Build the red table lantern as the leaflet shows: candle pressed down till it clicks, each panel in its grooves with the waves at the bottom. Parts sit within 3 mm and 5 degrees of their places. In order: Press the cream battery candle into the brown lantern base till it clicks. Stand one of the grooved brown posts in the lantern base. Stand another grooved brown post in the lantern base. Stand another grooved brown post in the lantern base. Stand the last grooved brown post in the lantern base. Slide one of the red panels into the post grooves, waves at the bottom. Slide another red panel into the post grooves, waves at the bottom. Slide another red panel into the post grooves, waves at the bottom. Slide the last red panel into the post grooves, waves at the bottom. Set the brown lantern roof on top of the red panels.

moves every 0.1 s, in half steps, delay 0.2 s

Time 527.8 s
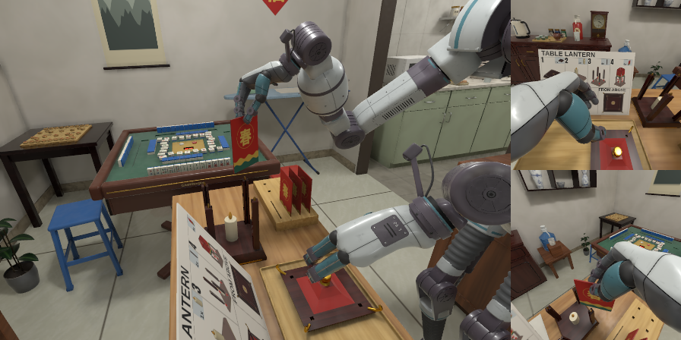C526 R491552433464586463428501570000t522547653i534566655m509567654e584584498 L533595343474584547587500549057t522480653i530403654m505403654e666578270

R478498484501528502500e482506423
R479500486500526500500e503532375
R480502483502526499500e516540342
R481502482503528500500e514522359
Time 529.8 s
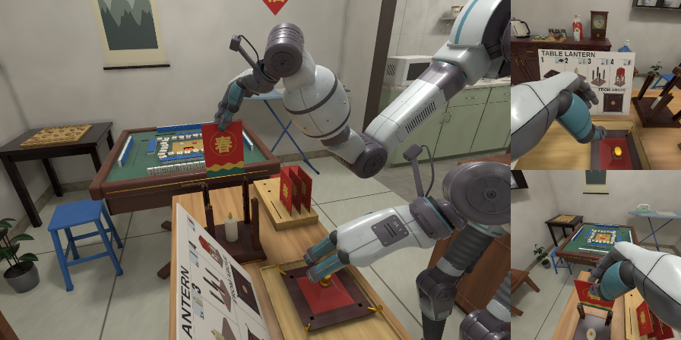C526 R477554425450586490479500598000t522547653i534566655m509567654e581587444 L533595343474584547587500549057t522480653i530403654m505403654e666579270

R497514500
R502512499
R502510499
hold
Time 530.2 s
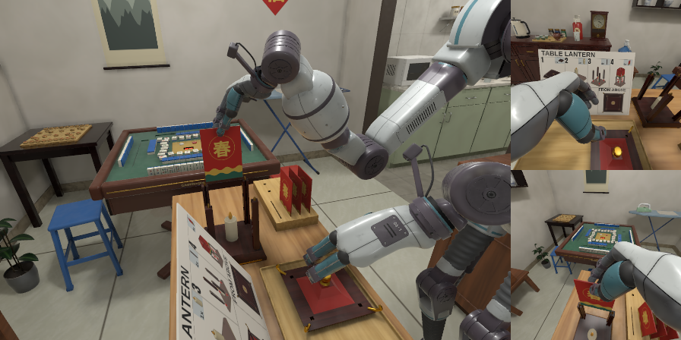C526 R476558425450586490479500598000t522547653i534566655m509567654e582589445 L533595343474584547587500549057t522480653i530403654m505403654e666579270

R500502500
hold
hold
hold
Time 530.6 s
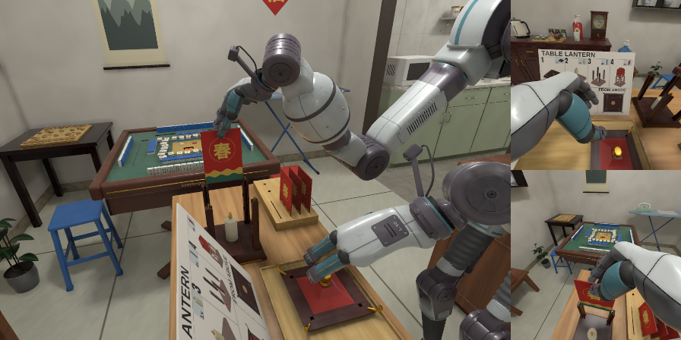C526 R476559425450586490479500598000t522547653i534566655m509567654e583589445 L533595343474584547587500549057t522480653i530403654m505403654e666579270

R501500502
R500502503
R498506501
R500508500
R502508499
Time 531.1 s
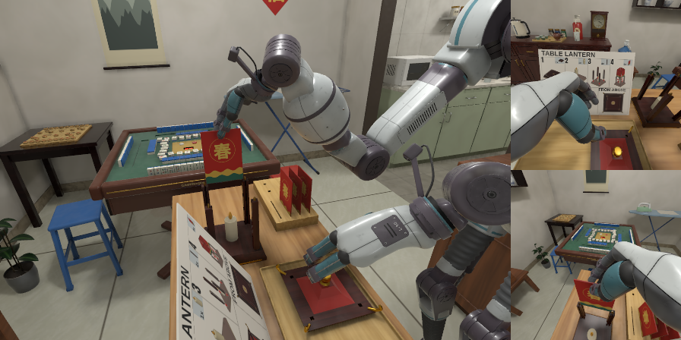C526 R476559425450586490479500598000t522547653i534566655m509567654e583590445 L533595343474584547587500549057t522480653i530403654m505403654e666579270

R500506500
R500504500
hold
hold
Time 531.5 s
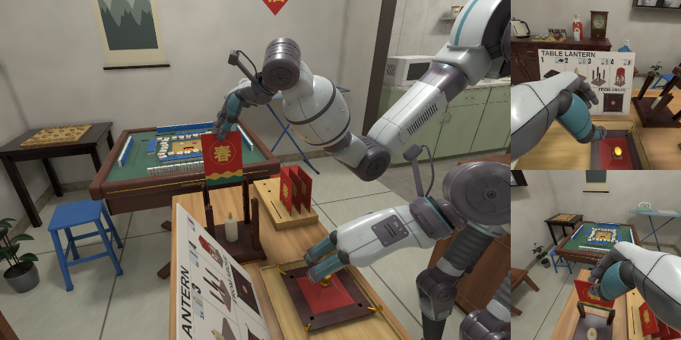C526 R476561425450586490479500598000t522547653i534566655m509567654e584590445 L533595343474584547587500549057t522480653i530403654m505403654e666579270

R500500500
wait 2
R500520500
R500542500
R500564497e528526511
R500572497501502502500
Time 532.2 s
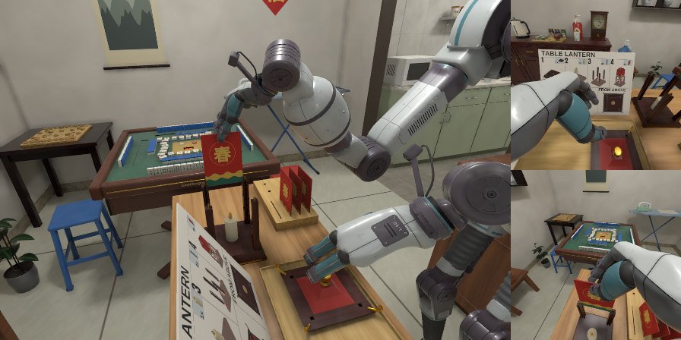C526 R476563425450586490479500598000t522547653i534566655m509567654e585591445 L533595343474584547587500549057t522480653i530403654m505403654e666578270

R502584499
R502590499
R500586500e538530514
R500578500e532524516
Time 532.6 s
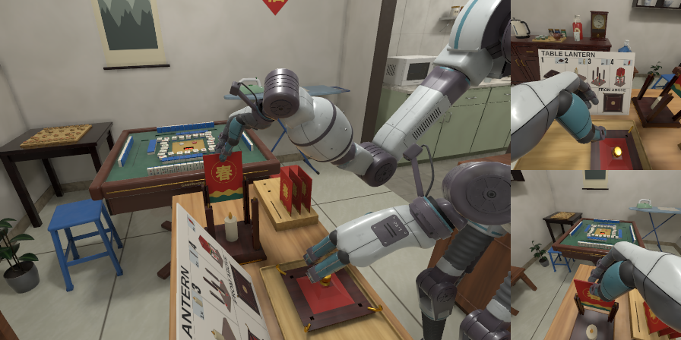C526 R476579425450586491480499598000t522547653i534566655m509567654e592598447 L533595343474584547587500549057t522480653i530403654m505403654e666578270

R500562500
R500542500t502509497
R502528499
R502520499t501507498i499496499m500497498
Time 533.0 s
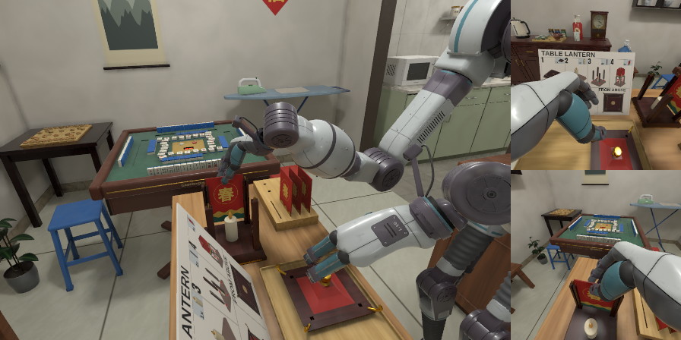C526 R476595425450586491480499598000t522547653i534566655m509567654e599603449 L533595343474584547587500549057t522480653i530403654m505403654e666578270

R500510500t500502500i500499500m500499500
Rt500499500i500501500m500501500
hold
Rt500499500i500501500m500501500
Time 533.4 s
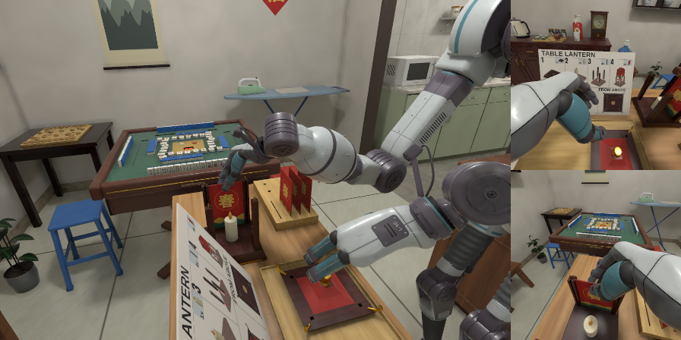C526 R476600425450586491480499598000t522547653i534566655m509567654e601604449 L533595343474584547587500549057t522480653i530403654m505403654e666578270

Rt500499500i500501500m500501500
R500500500t500497500i500503500m500503500
Rt500494500i500508500m500506500
Rt500495500
Rt500498500
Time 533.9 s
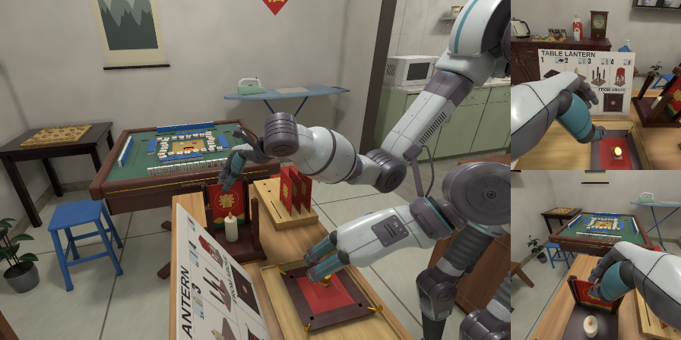C526 R476600425450586491480499598004t521545653i534568655m509570655e601604449 L533595343474584547587500549057t522480653i530403654m505403654e666578270

hold
hold
Ri499500500
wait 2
R500476500
R500450500
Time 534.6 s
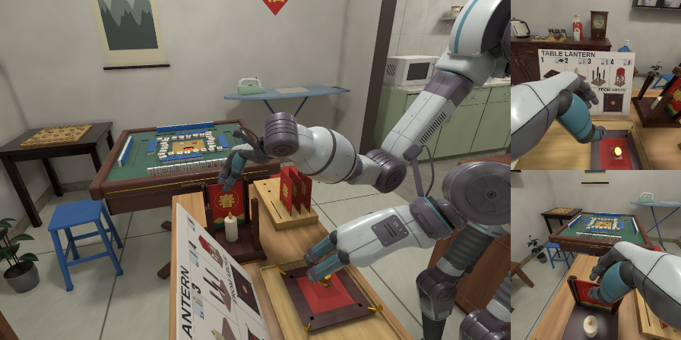C526 R476600425450586491480499598014t521541653i533576655m509575655e601604449 L533595343474584547587500549057t522480653i530403654m505403654e666578270

R501436502500498500500e474484499
R505444504502496499500e479488508
R516462511500484500500
R528478517500472500500
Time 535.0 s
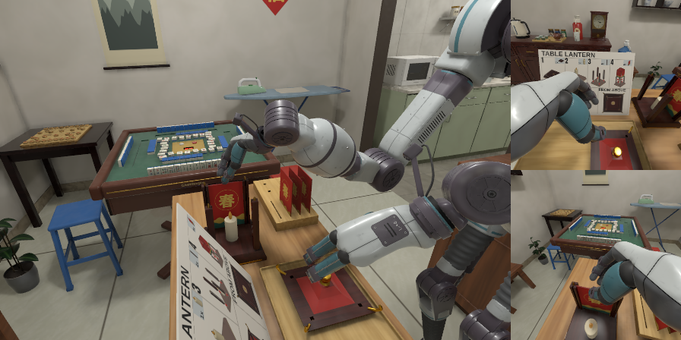C526 R476591425450586490479499598014t521541653i533576655m509575655e598602448 L533595343474584547587500549057t522480653i530403654m505403654e666578270

R537490522500466500500
R538492524498464501500e535524569
R538494524498464501500e529516586
R536496525499462498500e529512586
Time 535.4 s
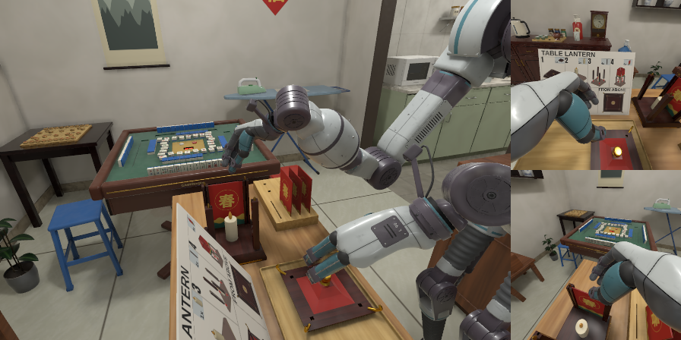C526 R482585427452586482462498593014t521541653i533576655m509575655e601605457 L533595343474584547587500549057t522480653i530403654m505403654e666579270

R535498524499462498500e533512573
R535500524499462498500e536512568
R536502521499462498500e536510568
R534502522498462501500e535506569
